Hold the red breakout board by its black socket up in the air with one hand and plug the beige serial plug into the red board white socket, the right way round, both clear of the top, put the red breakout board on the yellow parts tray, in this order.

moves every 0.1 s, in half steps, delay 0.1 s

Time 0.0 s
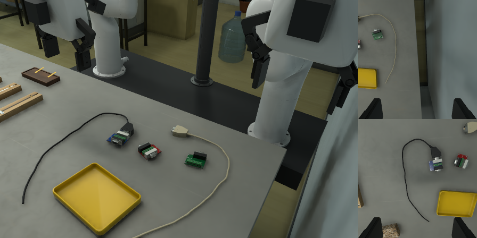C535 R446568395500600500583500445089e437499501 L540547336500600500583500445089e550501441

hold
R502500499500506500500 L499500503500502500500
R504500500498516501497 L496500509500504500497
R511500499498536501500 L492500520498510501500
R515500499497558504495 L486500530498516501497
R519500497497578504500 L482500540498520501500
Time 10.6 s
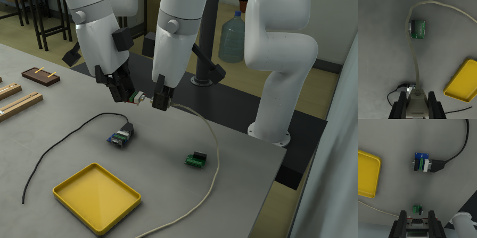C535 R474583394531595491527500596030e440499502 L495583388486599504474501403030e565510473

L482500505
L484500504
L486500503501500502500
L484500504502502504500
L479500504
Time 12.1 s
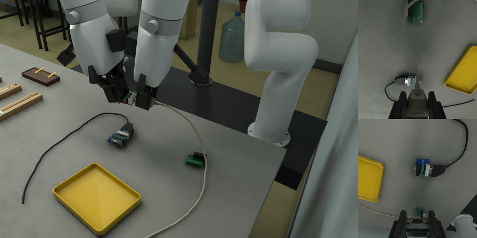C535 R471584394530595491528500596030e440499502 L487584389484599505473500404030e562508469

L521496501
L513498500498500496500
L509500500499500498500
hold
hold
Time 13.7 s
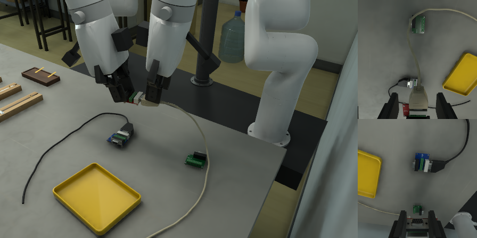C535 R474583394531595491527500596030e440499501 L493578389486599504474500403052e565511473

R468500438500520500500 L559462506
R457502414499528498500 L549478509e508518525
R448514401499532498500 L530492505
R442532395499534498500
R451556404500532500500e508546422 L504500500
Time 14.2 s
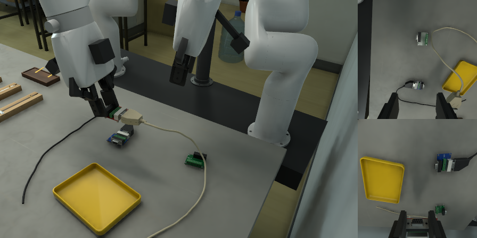C535 R465584377529595486545500589030e440504490 L505568390486599504474500403052e568515479

R460576421498526501500
R475574446498518501500 L500500500
R486558469497510499500
R493536486497506499500
R498516496
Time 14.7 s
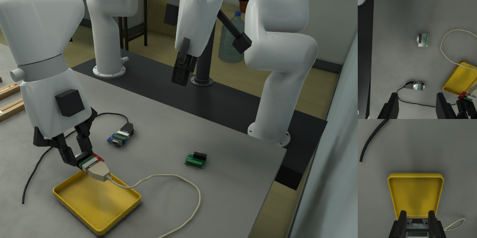C535 R456599360525595481561499579030e441514474 L506568390486599504474500403052e568515479

hold
hold
hold
hold
R497502504
R495506507500502500500
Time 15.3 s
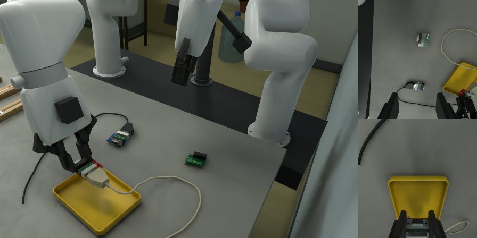C535 R456602359525595480562500578030e441515473 L506568390486599504474500403052e568515479

R494516510500504500500
R494526510500504500500
R497540508
R498548505500502500500
R498548501
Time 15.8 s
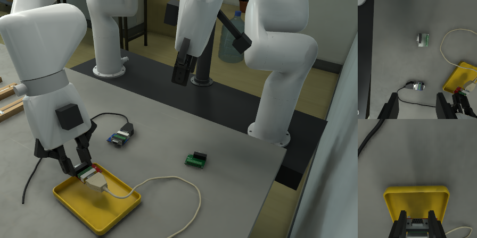C535 R455609361525595479564500577030e441514473 L506568390486599504474500403052e568515479

R497540499
R500528500
R503518501
R502506499
hold
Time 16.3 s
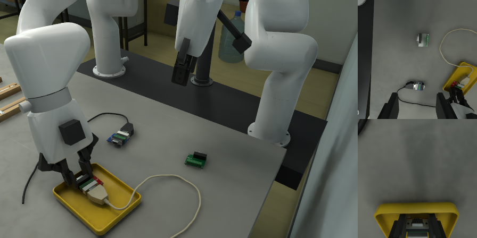C535 R454616361525595479565500576030e441517470 L506568390486599504474500403052e568515479

R500500500
hold
hold
R500500500500500500515
hold
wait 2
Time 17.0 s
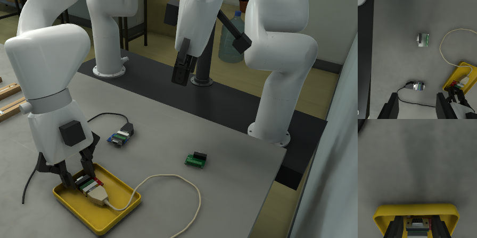C535 R454617361525595479564500576045e441517470 L506568390486599504474500403052e568515479

R500492500
R500480500
R500454500
R500426504
R498404514
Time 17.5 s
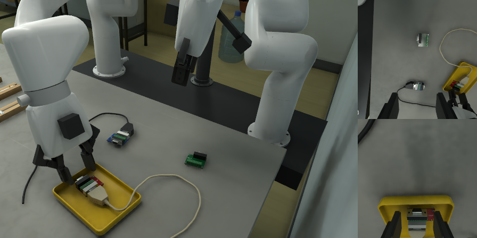C535 R454611361525595479565500576045e441516472 L506568390486599504474500403052e568515479

R496396531
R495414543
R497440538
R497468526
hold
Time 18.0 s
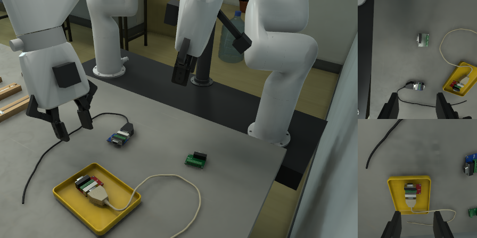C535 R454590368525594478565501576045e440506484 L506568390486599504474500403052e568515479

hold
hold
R500500500
hold
hold
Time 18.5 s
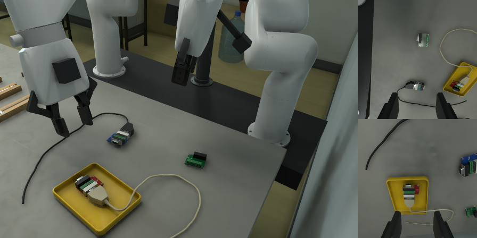C535 R453589370525595479565500576045e440506486 L506568390486599504474500403052e568515479

hold
hold
hold
hold
hold
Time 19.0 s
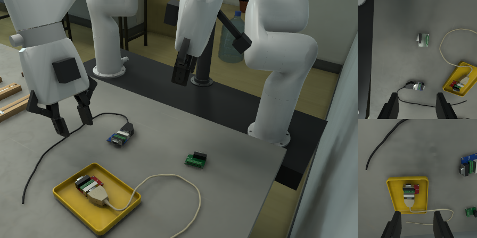C535 R453589370525595479565500576045e440506486 L506568390486599504474500403052e568515479

done
